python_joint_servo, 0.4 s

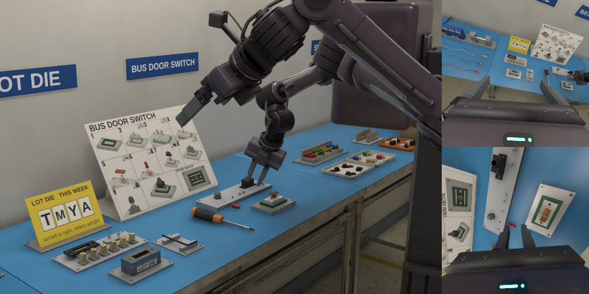R joints 62 40 -92 115 -75 -51 62, 412 -126 991, 39 -6 -92, -92 -14 -37, 24. L joints 113 147 -67 132 -83 34 -99, 255 463 1328, 73 -23 -64, -16 -97 16, 110. Torso joints 919. Base. Camera -199 1287 1510, 44 -86 -26, -89 -46 0
right.servo_j([1.074, 0.693, -1.605, 2.001, -1.311, -0.890, 1.083])
right.gripper.move(0.024)
left.servo_j([1.968, 2.562, -1.175, 2.303, -1.445, 0.588, -1.727])
left.gripper.move(0.110)
torso.move(0.919)
base.move(0.000, 0.000, 0.000)

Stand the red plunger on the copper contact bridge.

right.servo_j([0.920, 0.677, -1.491, 1.972, -1.240, -1.093, 1.744])
left.servo_j([1.968, 2.562, -1.174, 2.304, -1.445, 0.588, -1.726])
